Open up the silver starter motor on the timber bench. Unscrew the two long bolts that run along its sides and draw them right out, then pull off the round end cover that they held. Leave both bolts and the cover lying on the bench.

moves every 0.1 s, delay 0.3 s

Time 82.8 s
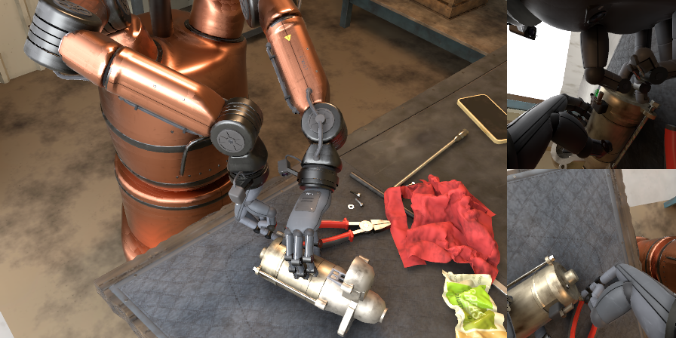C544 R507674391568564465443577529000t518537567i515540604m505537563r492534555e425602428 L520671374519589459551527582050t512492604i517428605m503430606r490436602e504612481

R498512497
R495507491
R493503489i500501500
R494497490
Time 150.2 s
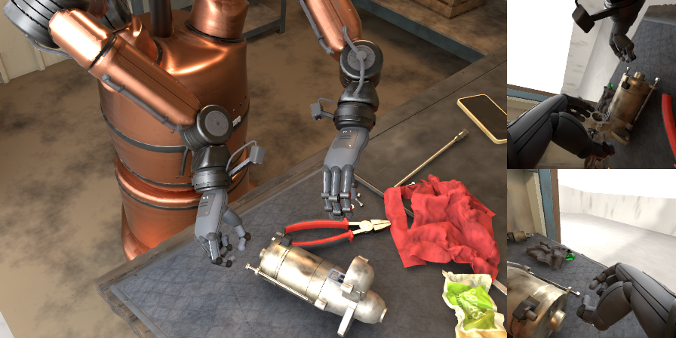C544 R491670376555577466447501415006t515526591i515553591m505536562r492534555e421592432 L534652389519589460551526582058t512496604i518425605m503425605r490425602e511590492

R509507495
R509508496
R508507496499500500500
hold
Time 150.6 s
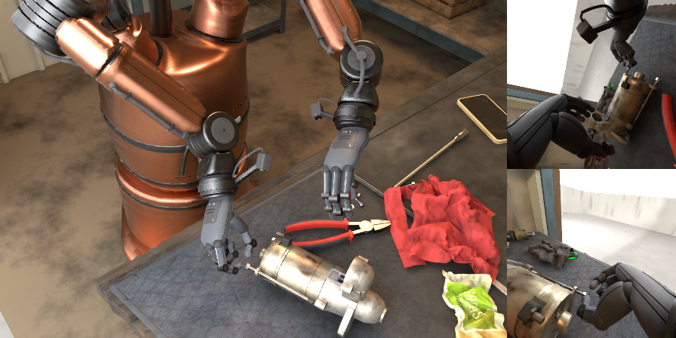C544 R494673374555577466447501415006t515526591i515553591m505536562r492534555e423595431 L534652389519589460551526582058t512496604i518425605m503425605r490425602e511590492

R501501500
hold
hold
Rt500506500i501495500
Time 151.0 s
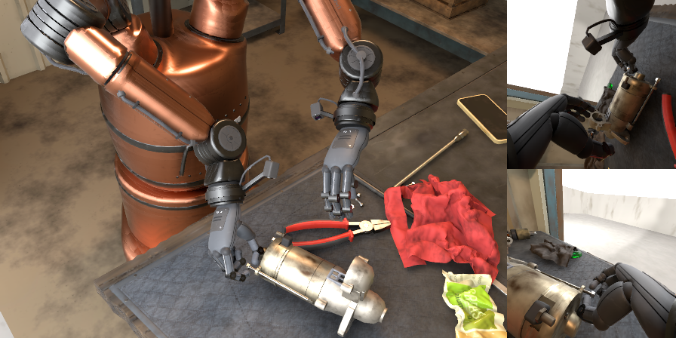C544 R497675372555576466447500415006t515526591i515553591m505536562r492534555e426598429 L534652389519589460551526582058t512496604i518425605m503425605r490425602e511590492

hold
Ri500495500
Ri500495500
R500499500t499502500i500495500
Rt499498500i500499500
Rt500503497i501496497m500500499r500500499
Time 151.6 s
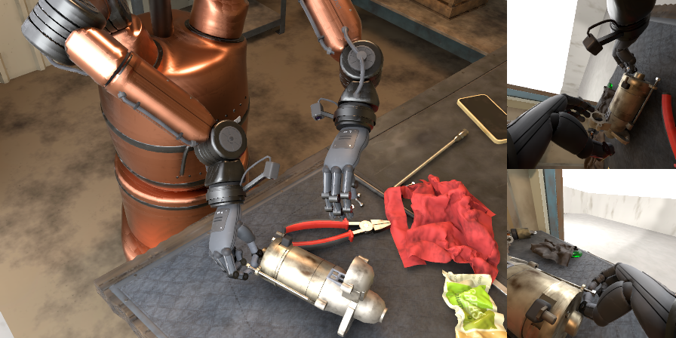C544 R497676372555576466447500415000t515531591i515548592m505536562r492534555e426598429 L534652389519589460551526582058t512496604i518425605m503425605r490425602e511590492

Rt501509494i502491494m500500497r500500497
Rt502513492i503488492
Rm500500497r500500498
Rt502513493i503487492m500500497r500500498
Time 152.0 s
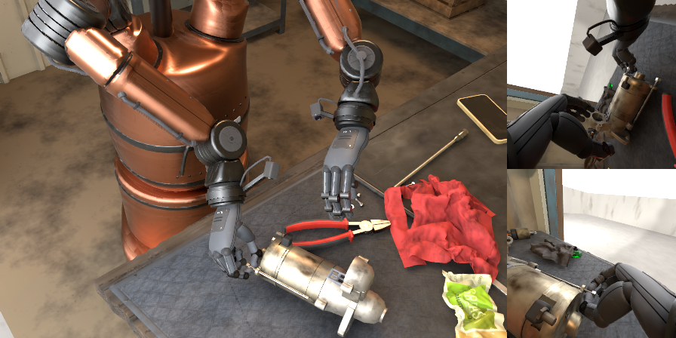C544 R497676372555576466447500415000t515532590i516545591m505536561r492534555e426598429 L534652389519589460551526582058t512496604i518425605m503425605r490425602e511590492

Rt501511495i502489494r500500498
Rt501506497i502493496m500500497r500500498
Rt500505498i501494497r500500498
Rt500506497i499492495m500500498r500500498
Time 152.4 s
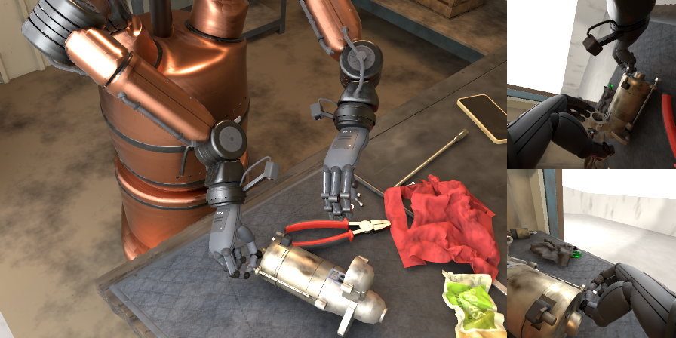C544 R497676372555576466447500415000t515533589i516545591m505537557r492534552e426598429 L534652389519589460551526582058t512496604i518425605m503425605r490425602e511590492

R497499502t500509495i499490493m500501498r500501498
R491500506t501507496i502492494r500501498e491498500
R486500509i502492495e488497500
R485499509t501505497i502494496m500501499r500501499
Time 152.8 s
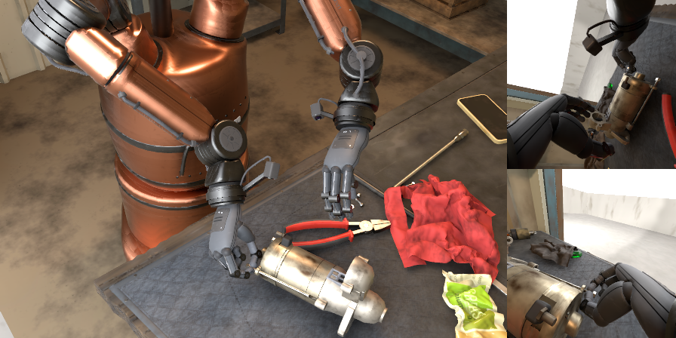C544 R497675372555576466447500415000t515533590i516545592m505537554r492534549e426598429 L534652389519589460551526582058t512496604i518425605m503425605r490425602e511590492

R481499512
R475499516i501494496r500501499
R470499518t500505498
R469499519
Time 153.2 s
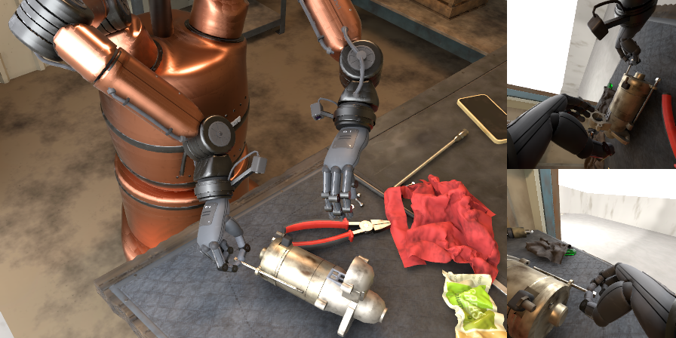C544 R491676376555576466447500415000t516533590i517545592m505538553r492535547e422596430 L534652389519589460551526582058t512496604i518425605m503425605r490425602e511590492

R469499519
R469499519
R476500515501500500500e483492506
R489500507e491498502
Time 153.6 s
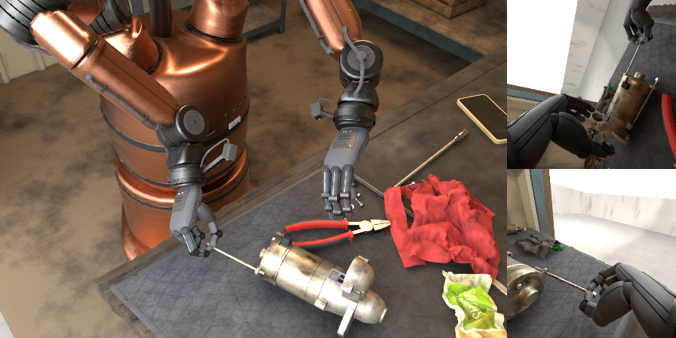C544 R479675384555576466447500415000t515533590i516545591m505538553r492536546e414591432 L534652389519589460551526582058t512496604i518425605m503425605r490425602e511590492

Rt501507497i501492496
hold
hold
R498499486i500494496
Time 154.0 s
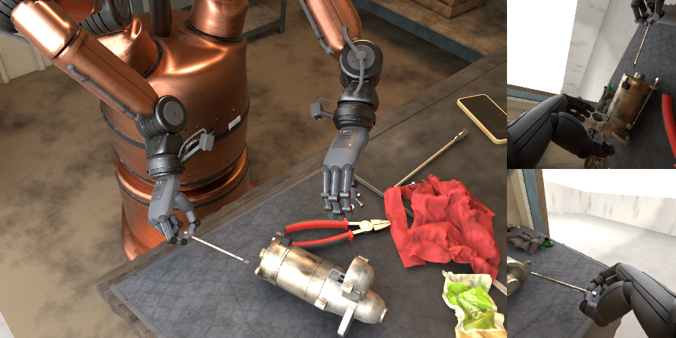C544 R471675389555577466447500415000t515533590i516544591m505538553r492536546e407587435 L534651389519589460551526582058t512496604i518425605m503425605r490425602e511590492

R497500471 L500499500
R495503461t502507496
R495504458
R495504457
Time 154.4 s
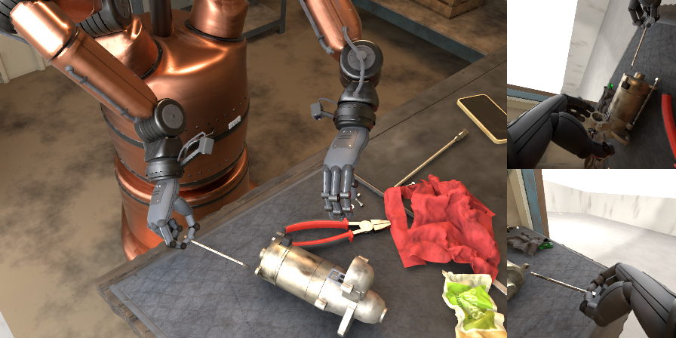C544 R470675385554577466447500415000t515533591i516544592m505538553r492536546e407587435 L534652389519589460551526582058t512496604i518425605m503425605r490425602e511590492

R495506458
R496510468t502508495i502492495
R498514481t502510495i502491494
R499515490t502509495
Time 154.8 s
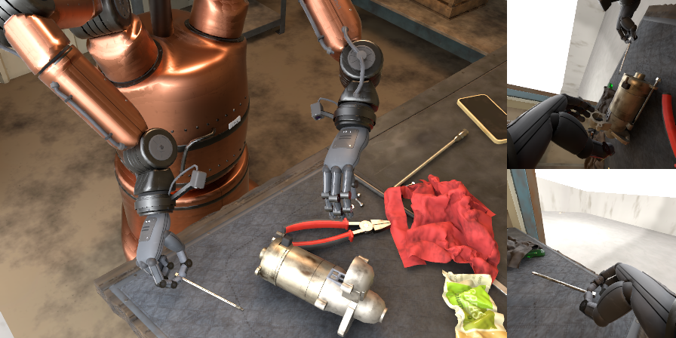C544 R468677366554577466447501415000t515533590i516544592m505538553r492536546e407592432 L534651389519589460551526582058t512496604i518425605m503425605r490425602e511590492

R499513496t501507497i501494496e498514495
R499510499
R500507500
R500503500
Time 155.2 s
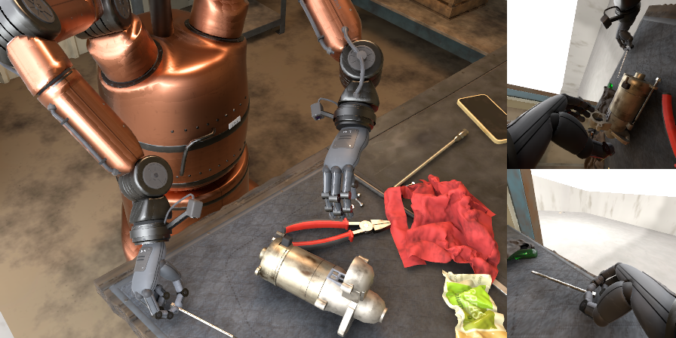C544 R467683358555577466447501415000t515533590i516544592m505538553r492536546e408598429 L534652389519589460551526582058t512496604i518425605m503425605r490425602e511590492

Rt502507496i502493496
R500502500500500500500t502509495i502491494
Rt502511494i501489493
Rt502509495i499489492
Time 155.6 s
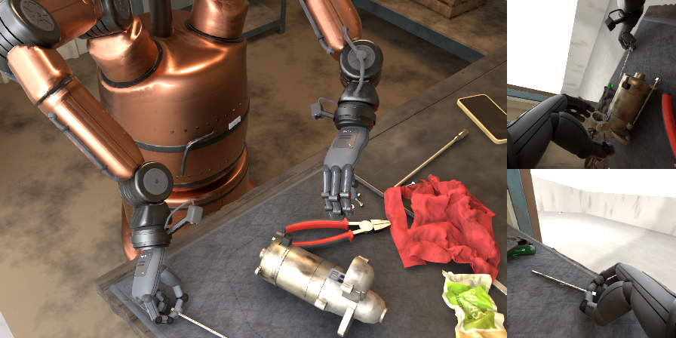C544 R467686358554577466447500415000t515533590i516544592m505538553r492536546e408602428 L534651389519589460551526582058t512496604i518425605m503425605r490425602e511590492

Rt501503499i501497498
Rt500499500i502501500
Rt500496500i502503500
Rt501494500i502505500
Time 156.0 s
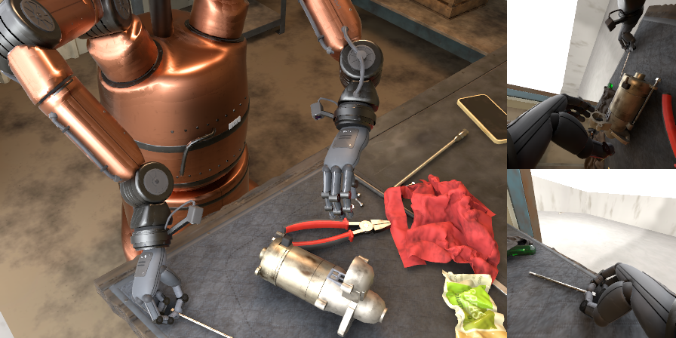C544 R467686358554577466447500415000t515533591i517544592m505538553r492536546e408602428 L534651389519589460551526582058t512496604i518425605m503425605r490425602e511590492

Rt500493500i499509500m500499504r500498503
Rt500496500m500500505r500498506
Ri497504500m500500505r500499506
Ri497501500m500500505r500500510
